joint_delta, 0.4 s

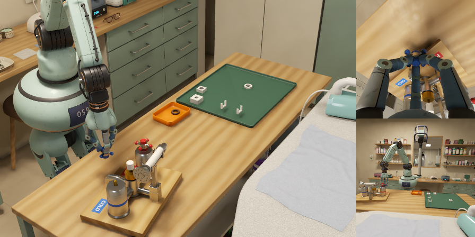R joints 26 29 113 3 33 -57, 405 -202 107, 0 0 -100, 88 47 0, 13, tips 0 -15 146, 13 8 147, -12 8 146. Torso joints 317. Base. Camera 1333 -1040 996, -51 67 -54, 81 59 -2

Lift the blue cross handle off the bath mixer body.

R482502609513392503487t500510496i488493493m513494493 B500500500
